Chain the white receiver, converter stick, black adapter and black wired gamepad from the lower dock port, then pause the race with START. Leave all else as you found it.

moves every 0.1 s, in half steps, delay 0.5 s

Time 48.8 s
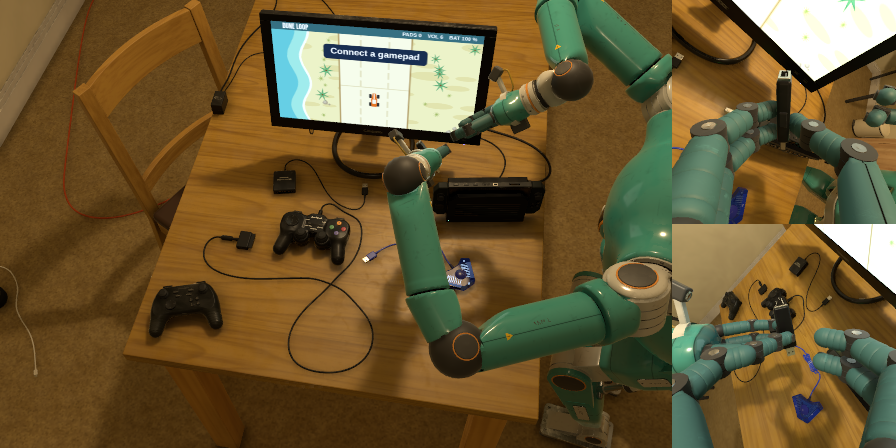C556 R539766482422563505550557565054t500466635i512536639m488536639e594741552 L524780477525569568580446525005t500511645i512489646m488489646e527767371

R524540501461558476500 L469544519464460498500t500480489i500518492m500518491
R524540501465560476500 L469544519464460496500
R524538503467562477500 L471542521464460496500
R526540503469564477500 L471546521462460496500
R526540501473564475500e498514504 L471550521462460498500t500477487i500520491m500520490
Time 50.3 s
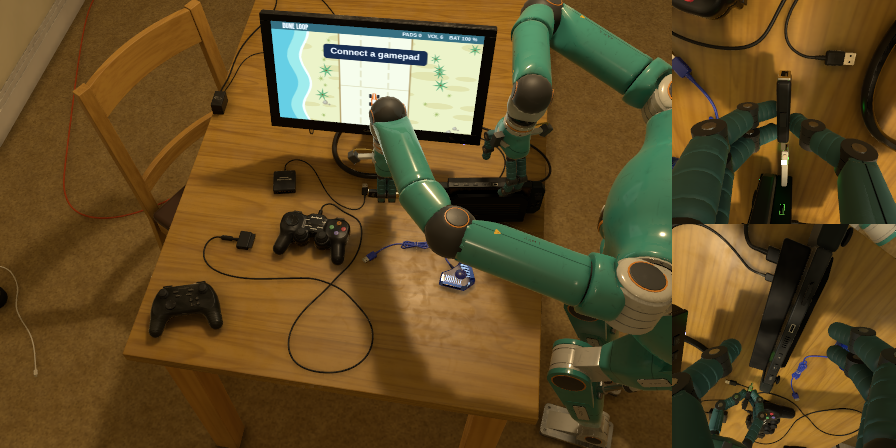C556 R562800484488599502527505404077t500452645i512547646m488547647e588757553 L504823489499600494506506600005t500511645i512489646m488489646e529765423

R500500500
R500504500500500500500t500502500i500497500m500497499
R500520500t500505500i500496500m500497500
R502540500500502500500t500502500i500498500e500514502
R502546500t500507500i500494500m500494500
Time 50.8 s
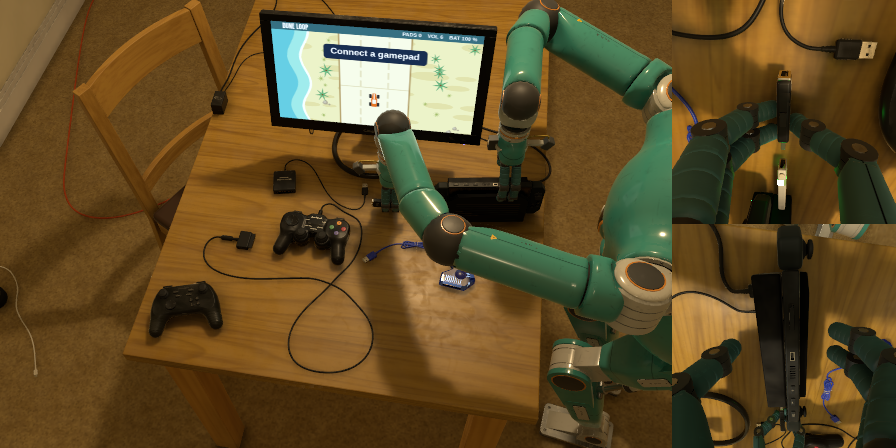C556 R565805484500600500497500400077t500452645i512547646m488547647e588760554 L506831489499600494506506600005t500511645i512489646m488489646e529768422

R500540500t500499500i500500501m500499500
R500538498i500501500
R500534498t500497500
R500522500
hold
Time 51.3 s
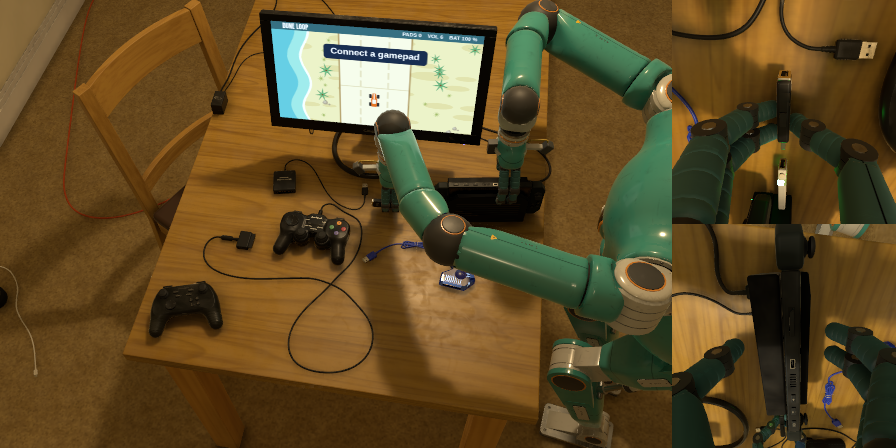C556 R565810484500600500496500400072t500456645i512544646m488545647e588762554 L506831489499600494506506600005t500511645i512489646m488489646e529769422

hold
Rt500503495i500496494m500496494
Rt500505493i500495493m500496493
Rt500505493i500496493m500496493
Rt500504494i500496493m500496493
